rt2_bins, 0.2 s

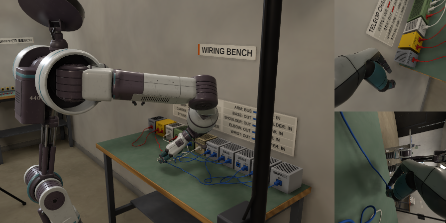R 512 -50 52, -22 67 -71, -96 -29 2, 2, tips 21 42 153, 24 74 155, 9 55 80. L 757 581 203, 21 32 -92, -83 56 0, 14, tips 21 -34 153, 23 -83 155, 9 -54 93. Base. Camera -370 -1276 739, 58 77 -27, 80 -60 -2

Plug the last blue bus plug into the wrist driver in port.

0 132 121 135 128 128 116 255 128 131 127 128 126 127 128 128 128 128 128 128 128 128 128 225 128 128 128 128 128 128 128 128 128 128 128 128
